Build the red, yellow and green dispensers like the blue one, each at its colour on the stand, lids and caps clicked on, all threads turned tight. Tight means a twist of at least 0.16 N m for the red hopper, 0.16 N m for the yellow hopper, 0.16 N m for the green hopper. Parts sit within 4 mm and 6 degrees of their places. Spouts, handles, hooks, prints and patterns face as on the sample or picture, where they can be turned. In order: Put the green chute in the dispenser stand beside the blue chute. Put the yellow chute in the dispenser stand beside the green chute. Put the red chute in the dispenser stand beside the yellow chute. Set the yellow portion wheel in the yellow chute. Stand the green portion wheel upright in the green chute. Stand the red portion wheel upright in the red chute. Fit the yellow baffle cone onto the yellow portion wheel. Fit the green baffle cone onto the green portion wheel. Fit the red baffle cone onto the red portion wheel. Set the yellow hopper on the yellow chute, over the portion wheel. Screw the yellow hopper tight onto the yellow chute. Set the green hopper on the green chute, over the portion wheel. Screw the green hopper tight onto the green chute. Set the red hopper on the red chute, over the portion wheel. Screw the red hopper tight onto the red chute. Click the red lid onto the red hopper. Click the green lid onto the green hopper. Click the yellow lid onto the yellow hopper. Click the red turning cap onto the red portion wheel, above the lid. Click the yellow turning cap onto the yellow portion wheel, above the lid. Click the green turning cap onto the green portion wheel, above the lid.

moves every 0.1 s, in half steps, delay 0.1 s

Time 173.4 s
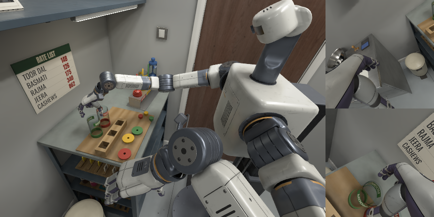C537 R414644416500600500401500488080t514499624i523595625m506595626r490540566l478539560e512610454 L493600298500600500600500493096t515512623i521394624m504394625r487393622l472396602e563573230

R500508500
R500520500
R500528500
R500530500t501504500i500497500m500497500
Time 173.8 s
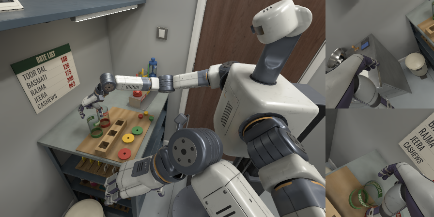C537 R414647415500600500401500488080t514499624i523595625m506595626r490540566l478539560e512612454 L493600298500600500600500493096t515512623i521394624m504394625r487393622l472396602e563573230

R500528500t501505500i500495500m500495500
R500524500t500505500
R500516500t500505500i500495500m500495500
Rt500505500i500495500m500495500
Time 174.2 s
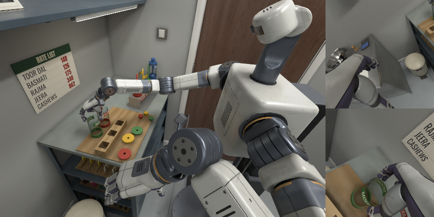C537 R414652415500600500401500488070t515505624i523590625m506590626r490540566l478539560e513614453 L493600298500600500600500493096t515512623i521394624m504394625r487393622l472396602e563573230

Rt500505500i500495500m500495500
Rt500505500i500495500m500495500
Rt500500501i500495500m500500499
Rt500505500i500498500m500498499
Rt501512500i500496500m500495499r500501498l501501498
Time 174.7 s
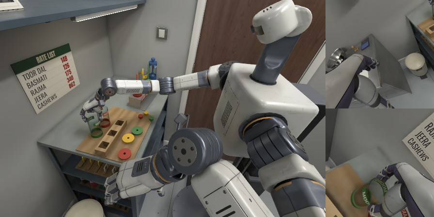C537 R414652415500600500401500488063t515507625i523584625m506586625r490540566l478539560e513614453 L493600298500600500600500493096t515512623i521394624m504394625r487393622l472396602e563573230

Rt501520498i500494500m500492499r500500497
R500492500i499492500m500491499l501501497
R500484500t501518498i499491500m500490499r500500497
R500474500r500500497l500500498
